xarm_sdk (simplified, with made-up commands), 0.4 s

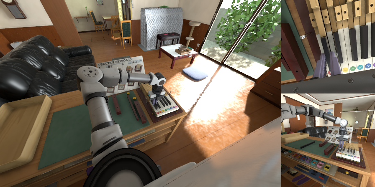R 625 -295 93, 1 0 -100, 0 -100 0, 10. Base. Camera 245 -30 661, 65 -25 -72, -37 -93 0
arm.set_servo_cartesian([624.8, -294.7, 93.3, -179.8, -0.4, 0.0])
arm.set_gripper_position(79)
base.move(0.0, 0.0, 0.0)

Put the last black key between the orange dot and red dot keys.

arm.set_servo_cartesian([624.6, -295.1, 83.1, -179.8, -0.4, 0.5])
arm.set_gripper_position(1)
base.move(-0.1, 0.0, 0.0)
